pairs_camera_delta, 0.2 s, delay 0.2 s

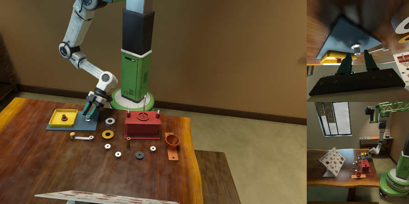R -356 71 1077, -48 87 -5, 81 43 -40, 38. Base. Camera 800, 11 -78 -61

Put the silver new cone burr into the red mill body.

position x=+0 y=+4 z=+3 rotation rx=+0.1 ry=+0.0 rz=-0.1 grip=-26 | base forward=+0 left=+0 turn_left=+0.0
